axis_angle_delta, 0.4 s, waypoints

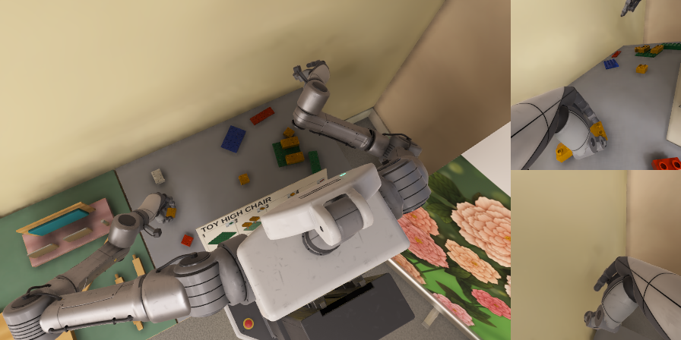R 602 -337 203, 67 12 -73, 17 -98 0, 26, tips 14 21 134, 16 80 135, 7 47 80, -11 43 71. L 391 270 23, -19 -29 -94, -83 56 0, 14, tips 15 -29 134, 16 -69 135, 7 -47 73, -11 -43 65. Base. Camera 16 186 1335, 28 -18 -94, -45 -89 4

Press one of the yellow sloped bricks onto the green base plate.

right position: 0.0 -0.7 1.4; gripper: 2.6; thumb: 0.0 0.0 0.0; index: 0.0 0.0 0.0; middle: 0.0 0.0 0.0; ring: 0.0 0.0 0.0
left position: 0.0 -0.5 1.4; gripper: 0.0; thumb: 0.5 -3.8 -1.6; index: 0.7 3.7 -1.8; middle: 0.0 -0.1 -0.5; ring: 0.0 -0.2 -0.4
base: 0.0 0.0 0.0
